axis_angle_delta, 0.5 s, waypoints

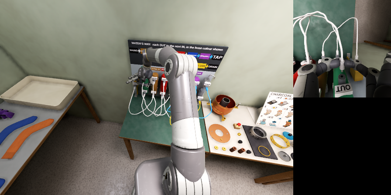R 752 74 1045, 3 17 -98, 36 92 17, 7, tips 0 -17 156, 30 126 156, 0 14 158, -30 125 156. Base. Head -8 48. Camera 18 146 1712, 66 -9 -74, -14 -99 0

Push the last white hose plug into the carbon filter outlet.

position: 1.1 -0.5 0.4; rotation: -0.03 -0.20 -0.98 0.5; gripper: 0.0; thumb: 0.0 1.8 -1.1; index: 0.0 0.0 0.0; middle: 0.0 -2.7 -1.8; ring: 0.0 0.0 0.0
base: 0.0 0.0 0.0
